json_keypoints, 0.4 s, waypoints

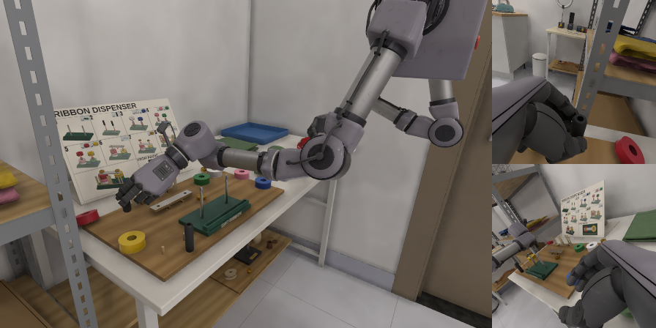R 270 -42 174, -30 81 -50, 94 34 0, 29, tips 15 25 125, 22 69 126, 5 69 125, -13 70 122, -33 70 109. L 521 578 110, 65 28 -71, 39 -92 0, 14, tips 15 -32 125, 22 -60 126, 5 -61 125, -12 -42 58, -27 -39 53. Base. Camera -67 932 437, 52 -77 -35, -82 -57 3
{"right": {"points": [306.0, -140.2, 234.2, 247.1, -50.9, 174.4, 293.5, -33.9, 174.5], "thumb": [14.9, 24.8, 124.7], "index": [22.4, 69.1, 125.5], "middle": [5.0, 69.2, 125.1], "ring": [-12.8, 70.0, 121.8], "little": [-32.9, 70.2, 109.3]}, "left": {"points": [442.9, 544.1, 194.9, 527.6, 562.1, 110.1, 514.2, 593.4, 110.2], "thumb": [15.0, -31.7, 124.5], "index": [21.6, -60.3, 126.1], "middle": [5.0, -61.1, 125.1], "ring": [-11.6, -41.9, 57.7], "little": [-27.4, -38.9, 52.8]}, "base": [0.0, 0.0, 0.000]}

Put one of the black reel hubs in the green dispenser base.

{"right": {"points": [306.1, -139.9, 234.2, 247.3, -50.6, 174.4, 293.8, -33.7, 174.5], "thumb": [14.8, 24.7, 125.1], "index": [22.2, 69.3, 125.5], "middle": [5.0, 68.4, 124.8], "ring": [-13.2, 70.1, 121.8], "little": [-33.1, 70.7, 109.2]}, "left": {"points": [335.2, 454.6, 252.8, 420.5, 457.1, 167.8, 417.7, 476.9, 168.0], "thumb": [16.0, -40.6, 121.8], "index": [21.6, -54.4, 124.0], "middle": [5.0, -58.8, 123.8], "ring": [-11.4, -41.2, 58.1], "little": [-27.2, -39.0, 52.7]}, "base": [0.2, 0.3, 0.000]}
